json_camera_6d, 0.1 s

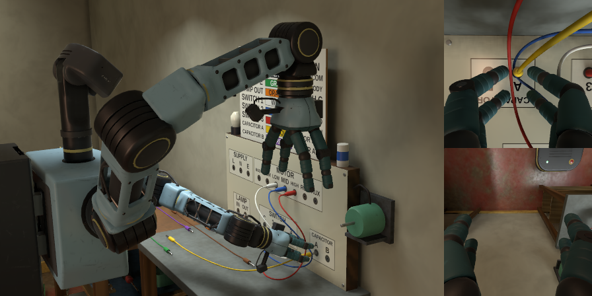R 125 44 986, 3 98 20, -46 -17 87, 112, tips 19 -66 131, 19 66 131, -19 66 131, -19 -66 131. L 224 282 1601, 81 31 49, -46 -17 87, 22, tips 18 19 131, 19 -19 131, -19 -19 131, -19 20 131. Base. Camera 691, -3 -98 -20
{"right": {"position": [0.125, 0.044, 0.986], "rotation": [-0.886, 0.118, -0.449, -0.463, -0.169, 0.870], "gripper": 0.112, "thumb": [0.019, -0.066, 0.131], "index": [0.019, 0.066, 0.131], "middle": [-0.019, 0.066, 0.131], "ring": [-0.019, -0.066, 0.131]}, "left": {"position": [0.224, 0.282, 1.601], "rotation": [-0.351, 0.936, -0.004, -0.465, -0.170, 0.869], "gripper": 0.022, "thumb": [0.018, 0.019, 0.131], "index": [0.019, -0.019, 0.131], "middle": [-0.019, -0.019, 0.131], "ring": [-0.019, 0.020, 0.131]}, "base": [0.000, 0.000, 0.000]}

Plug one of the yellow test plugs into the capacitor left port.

{"right": {"position": [0.125, 0.044, 0.986], "rotation": [-0.886, 0.118, -0.449, -0.463, -0.167, 0.870], "gripper": 0.112, "thumb": [0.019, -0.066, 0.131], "index": [0.019, 0.066, 0.131], "middle": [-0.019, 0.066, 0.131], "ring": [-0.019, -0.066, 0.131]}, "left": {"position": [0.222, 0.282, 1.599], "rotation": [-0.309, 0.951, 0.023, -0.465, -0.172, 0.869], "gripper": 0.022, "thumb": [0.018, 0.019, 0.131], "index": [0.019, -0.020, 0.130], "middle": [-0.019, -0.019, 0.130], "ring": [-0.019, 0.019, 0.131]}, "base": [0.000, 0.000, 0.000]}
